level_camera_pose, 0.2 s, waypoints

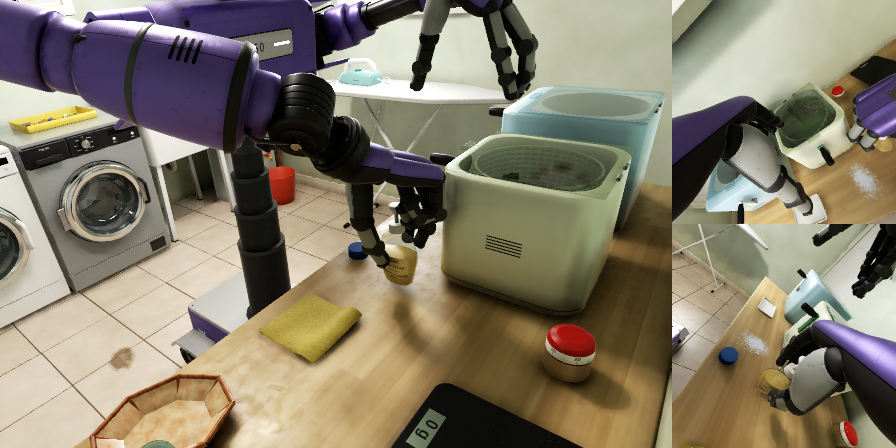R 83 432 719, 14 99 0, 76 -11 64, 58, tips 26 40 218, 42 124 220, 11 124 219, -17 70 116, -37 69 104. L 236 188 908, 0 100 0, -78 0 63, 168, tips 26 19 216, 37 -182 218, 7 -183 219, -22 -184 213, -49 -181 180. Camera 515, -3 47 88, 100 7 0
R521608430514599500576489564058t500500500i500500500m500500500r500500500l500500500 L559547477500600500422500563168t500500500i500500500m500500500r500500500l500500500

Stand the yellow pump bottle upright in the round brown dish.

R521608430514599500576489564053t500505500i500494500m500496500r500500501 L559547477500600500422500562168
